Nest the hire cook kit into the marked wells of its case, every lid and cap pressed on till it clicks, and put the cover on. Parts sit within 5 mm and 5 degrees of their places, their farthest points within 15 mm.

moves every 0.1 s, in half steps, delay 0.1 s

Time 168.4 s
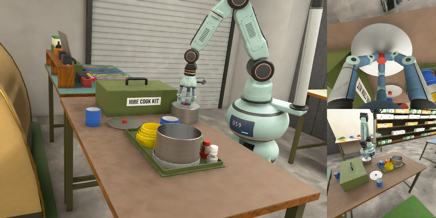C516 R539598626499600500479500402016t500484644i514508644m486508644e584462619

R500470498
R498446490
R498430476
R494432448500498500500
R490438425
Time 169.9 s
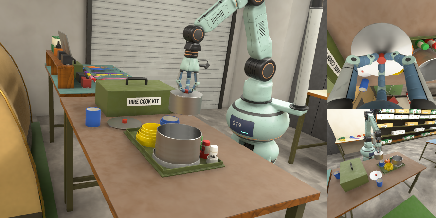C516 R532568568499600500485500401016t500484645i514508644m486509644e596459602

R487476399498498500500
R489476398498496500500
R489476398
R489476398498496500500
R487476399
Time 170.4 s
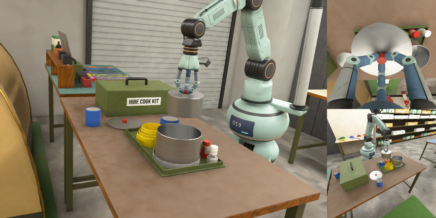C516 R529562540500600500488500401016t500484645i514508644m486509645e589467590

R488478401498498500500
R489480398498496500500
R489484398
R488492403498498502500
R490504414498498502500
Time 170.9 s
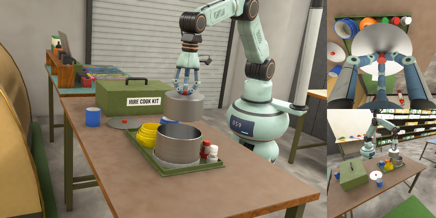C516 R526558512500600500491500400016t500484645i514509644m486509645e582482573

R493516444
R497522472498498500500
R499518492
R500510500
R500502502
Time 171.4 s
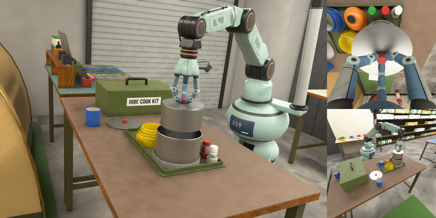C516 R524563501500600499492499400016t500484645i514509644m486509645e580489567

hold
hold
hold
hold
hold
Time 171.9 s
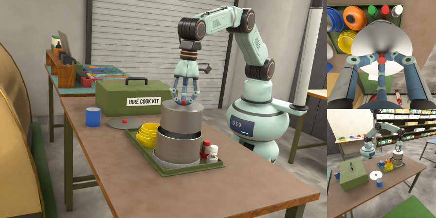C516 R524564501500600499492499400016t500484645i514509644m486509645e580489568

hold
R500508502500500502500
R500522502502500502500
R500538500
R500552500
